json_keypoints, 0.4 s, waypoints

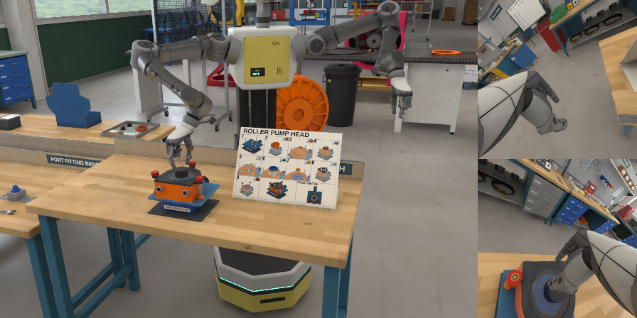R 598 -443 1058, 0 0 -100, 44 -90 0, 25, tips 14 22 134, 16 80 135, 7 47 80, -11 44 71. L 486 477 1159, 0 -1 -100, -100 0 0, 24, tips 14 -23 134, 16 -79 135, 7 -47 80, -11 -44 72. Base. Camera 2111 -485 1638, -92 16 -35, 18 98 -2
{"right": {"points": [598.6, -443.5, 1178.3, 588.3, -422.9, 1058.4, 608.2, -463.7, 1058.3], "thumb": [13.9, 21.8, 134.0], "index": [16.1, 79.9, 135.5], "middle": [6.8, 46.9, 79.8], "ring": [-10.7, 43.8, 71.0]}, "left": {"points": [486.5, 477.9, 1279.2, 464.3, 477.3, 1159.2, 508.6, 477.2, 1159.2], "thumb": [13.9, -22.5, 134.3], "index": [16.1, -79.0, 135.5], "middle": [6.8, -47.0, 79.9], "ring": [-10.8, -43.7, 71.6]}, "base": [0.0, 0.0, 0.000]}

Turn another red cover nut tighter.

{"right": {"points": [626.6, -391.8, 1166.0, 609.3, -377.6, 1046.0, 644.4, -405.9, 1046.1], "thumb": [13.7, 21.9, 134.0], "index": [15.9, 79.8, 135.5], "middle": [6.7, 47.0, 80.0], "ring": [-10.7, 43.6, 70.8]}, "left": {"points": [486.5, 477.7, 1279.3, 464.4, 477.1, 1159.3, 508.5, 477.0, 1159.3], "thumb": [14.0, -22.6, 134.9], "index": [16.6, -79.0, 134.9], "middle": [6.8, -47.2, 80.6]}, "base": [0.1, 0.0, 0.000]}
